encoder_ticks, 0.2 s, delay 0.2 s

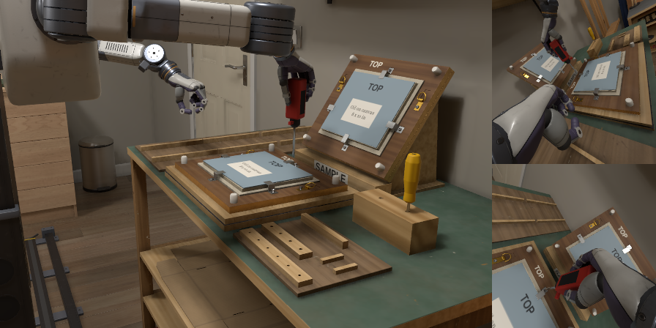R joints 84 18 -88 81 57 -62 40, 655 9 237, 4 -9 -100, 88 47 -1, 35, tips 13 21 124, 20 71 125, 4 72 125, -13 72 122, -27 68 110. L joints 17 74 -35 112 100 -36 -35, 470 269 161, 9 -23 -97, -63 74 -24, 5, tips 17 -33 106, 18 -61 108, 6 -43 74, -9 -40 65, -22 -39 59. Torso joints 819. Base. Camera -81 -1177 493, 43 85 -30, 89 -45 0
2999,2252,1042,2966,2695,1340,2507,35,13,21,124,20,71,125,4,72,125,-13,72,122,-27,68,110,2242,2885,1653,3321,3188,1636,1645,5,17,-33,106,18,-61,108,6,-43,74,-9,-40,65,-22,-39,59,819,0,0,2048

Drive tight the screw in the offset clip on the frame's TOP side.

2987,2257,1038,2958,2676,1342,2528,20,15,68,103,20,46,117,4,58,120,-12,60,118,-27,68,110,2241,2887,1653,3323,3188,1636,1646,5,17,-33,105,18,-61,108,6,-43,73,-9,-40,66,-22,-39,59,819,0,0,2048
